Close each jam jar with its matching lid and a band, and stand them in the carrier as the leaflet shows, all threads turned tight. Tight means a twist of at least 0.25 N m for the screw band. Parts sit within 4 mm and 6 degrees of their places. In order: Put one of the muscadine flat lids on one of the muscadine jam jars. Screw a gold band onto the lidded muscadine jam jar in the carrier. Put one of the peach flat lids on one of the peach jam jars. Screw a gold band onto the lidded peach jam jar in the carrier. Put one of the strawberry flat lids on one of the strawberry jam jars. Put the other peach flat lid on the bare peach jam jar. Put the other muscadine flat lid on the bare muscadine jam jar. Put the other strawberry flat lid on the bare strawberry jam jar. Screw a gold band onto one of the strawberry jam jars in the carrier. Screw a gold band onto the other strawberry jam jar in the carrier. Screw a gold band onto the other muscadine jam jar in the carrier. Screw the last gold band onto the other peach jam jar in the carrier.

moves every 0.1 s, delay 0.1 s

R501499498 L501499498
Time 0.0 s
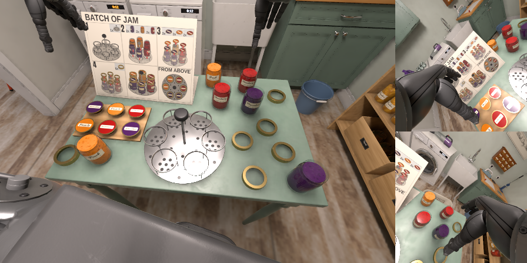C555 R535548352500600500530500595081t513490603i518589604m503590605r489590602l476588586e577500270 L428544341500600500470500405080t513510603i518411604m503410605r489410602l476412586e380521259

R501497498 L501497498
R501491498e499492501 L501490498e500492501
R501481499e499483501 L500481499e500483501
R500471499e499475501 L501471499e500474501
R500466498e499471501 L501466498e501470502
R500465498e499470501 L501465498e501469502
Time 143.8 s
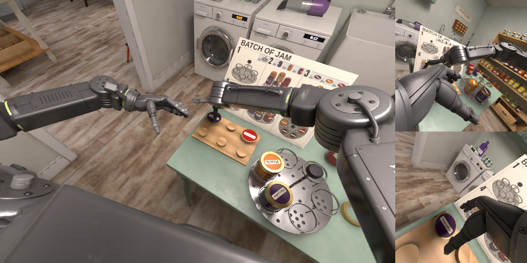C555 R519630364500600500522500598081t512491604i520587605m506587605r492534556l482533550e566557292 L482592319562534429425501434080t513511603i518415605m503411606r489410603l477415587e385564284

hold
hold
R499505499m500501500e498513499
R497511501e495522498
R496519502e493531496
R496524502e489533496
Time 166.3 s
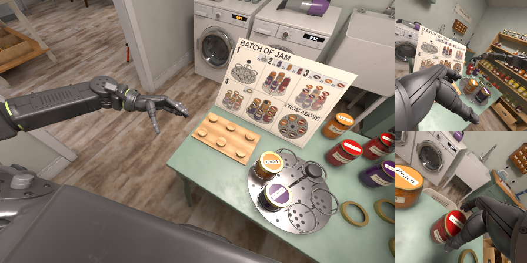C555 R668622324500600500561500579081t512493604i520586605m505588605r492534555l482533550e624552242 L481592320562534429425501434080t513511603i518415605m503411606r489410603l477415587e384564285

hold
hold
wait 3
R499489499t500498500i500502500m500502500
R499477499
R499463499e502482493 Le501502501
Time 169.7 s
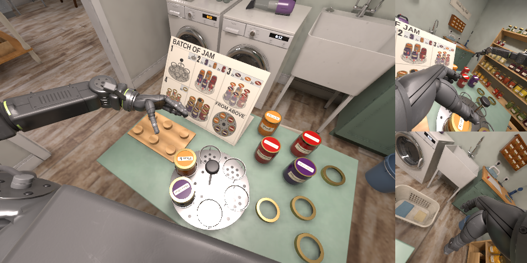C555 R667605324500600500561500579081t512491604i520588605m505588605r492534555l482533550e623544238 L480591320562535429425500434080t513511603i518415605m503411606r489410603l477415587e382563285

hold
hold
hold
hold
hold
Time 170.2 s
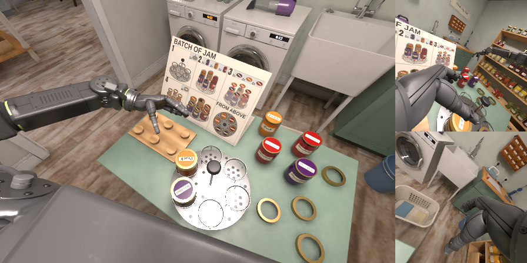C555 R668605324500600500561500579081t512491604i520588605m505588605r492534555l482533550e625544238 L481591320562535429425501434080t513511603i518415605m503411606r489410603l477415587e384564285

hold
hold
hold
hold
R492504495500495500500
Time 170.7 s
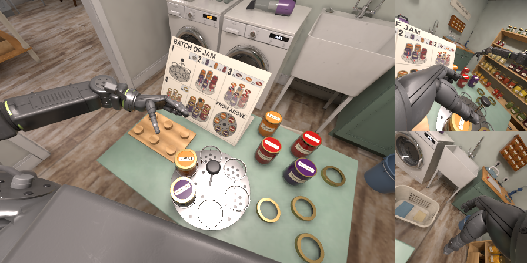C555 R668605324500600500561500579081t512491604i520588605m505588605r492534555l482533550e625544238 L481591320562535429425501434080t513511603i518415605m503411606r489410603l477415587e384564285

R484509491500488500500
R472517484500479500500
R464522479500471500500
R455528475500464500500
R449532472500459501500
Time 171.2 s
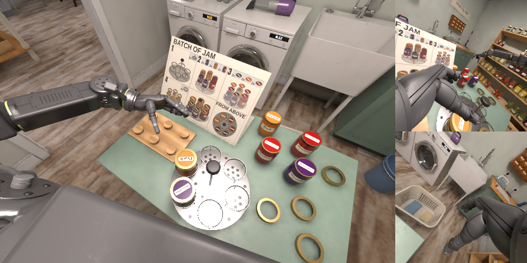C555 R660610320501600500543500590081t512491604i520588605m505588605r492534555l482533550e626546232 L481591320562535429425501434080t513511603i518415605m503411606r489410603l477415587e384564285

R445535470500456501500
R444535470500454501500
R445534470500455501500
R447533472500456501500
R452529474500461501500
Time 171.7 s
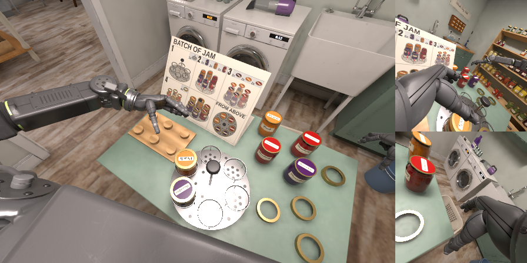C555 R640623309501600499487501599081t512491604i520588605m505588605r492534555l482533550e628552220 L481591320562535429425501434080t513511603i518415605m503411606r489410603l477415587e384564285

R458525478501466502500
R467520482500473501500
R475515486500479501500e500503503
R484509491500487501500
hold
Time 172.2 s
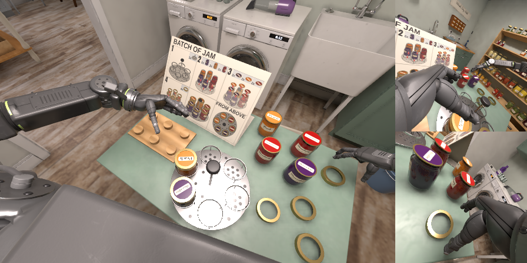C555 R626632302501600500450500587081t512491604i520588605m505588605r492534555l482533550e628555218 L481591320562535429425501434080t513511603i518415605m503411606r489410603l477415587e384564285

hold
hold
hold
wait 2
Ri499500500r500499504l500499501
Rt500499500i499501500m499501500r499501521l501496510
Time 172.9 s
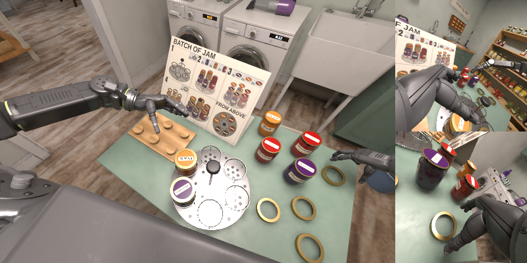C555 R625633301500600500447500585081t512491604i520588605m505588605r492534555l482533550e628555219 L481591320562535429425501434080t513511603i518415605m503411606r489410603l477415587e384564285

Ri498501500m498501500r497523543l499508532
Rt500499500i498501500m498502500r497546543l495535540
Rt500499500m499501500r498555526l493554526
Rr500533507
Rr501516498l499524495
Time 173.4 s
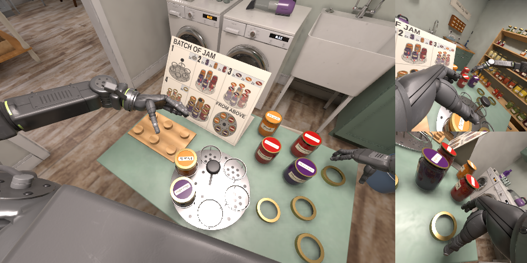C555 R625633301500600500447500585081t512490603i517588605m504590605r489579604l477570592e628555219 L481591320562535429425501434080t513511603i518415605m503411606r489410603l477415587e384564285

Rr500507498l500509496
R498503499t500501501i501500500m500498500r500504499
R495508498l500503499
R491516497
R490522497i500501500
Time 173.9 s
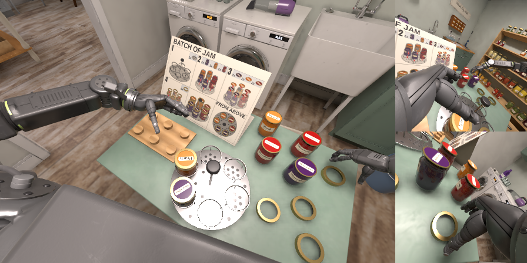C555 R624634301500600500447500585081t512490603i518586605m504588605r489588602l476587586e628555219 L481591320562535429425501434080t513511603i518415605m503411606r489410603l477415587e384564285

R490525497
R493525497
R495522497
R497518498
R498512499
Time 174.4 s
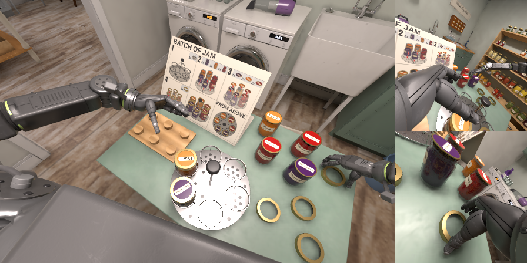C555 R621643300500600500447500585081t512491603i518587605m504588605r489588602l477587586e627558221 L481591320562535429425501434080t513511603i518415605m503411606r489410603l477415587e384564285

R499507499
hold
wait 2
Rt500503501i500497500m500498500r500497500l500498501
Rt500505501i500495500m500496500r500495500l500497502
Ri500495500m500496500r500495500
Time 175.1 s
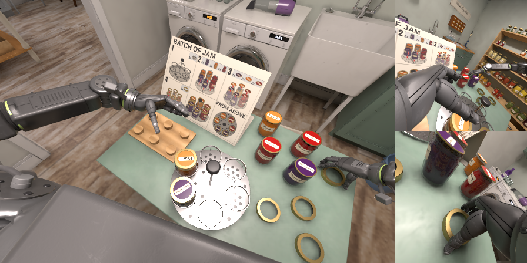C555 R621646300500600500447500585081t512491604i518586605m504587605r489588602l477586587e627560222 L481591320562535429425501434080t513511603i518415605m503411606r489410603l477415587e384564285

Ri500495500m500495500r500495500l500498501
Ri500494500m500495500r500495500l500497502
Ri500497500m500495500r500495500l500496502
Rt500496499i500500501m500495500r500495500l500496502
Ri500501500m500495500r500495500
